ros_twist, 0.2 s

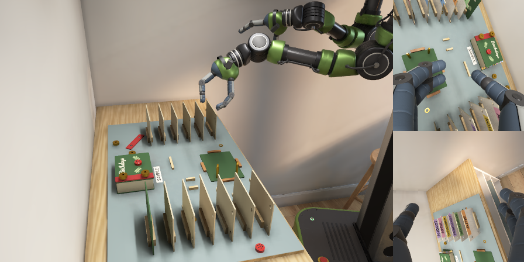R 537 -88 1174, 57 -41 -71, -80 -6 -60, 120, tips 0 -69 145, 12 68 147, -12 68 147. L 679 255 1058, 32 55 -77, 94 -12 31, 38, tips 0 28 146, 12 -27 147, -12 -27 147. Base. Camera 622 1236 1484, 9 -87 -48, -99 -11 1

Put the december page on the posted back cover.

right_twist: {linear: {x: -0.076, y: 0.069, z: -0.176}, angular: {x: 0.39, y: 0.46, z: 0.20}}
right_gripper: {position: 0.120}
right_thumb: {thumb_x: 0.000, thumb_y: 0.000, thumb_z: 0.000}
right_index: {index_x: 0.000, index_y: 0.000, index_z: 0.000}
right_middle: {middle_x: 0.000, middle_y: 0.000, middle_z: 0.000}
left_twist: {linear: {x: -0.070, y: -0.026, z: -0.052}, angular: {x: -0.11, y: 0.24, z: 0.13}}
left_gripper: {position: 0.038}
left_thumb: {thumb_x: 0.000, thumb_y: 0.000, thumb_z: 0.000}
left_index: {index_x: 0.000, index_y: 0.000, index_z: 0.000}
left_middle: {middle_x: 0.000, middle_y: 0.000, middle_z: 0.000}
cmd_vel: {linear: {x: 0.000, y: 0.000}, angular: {z: 0.00}}
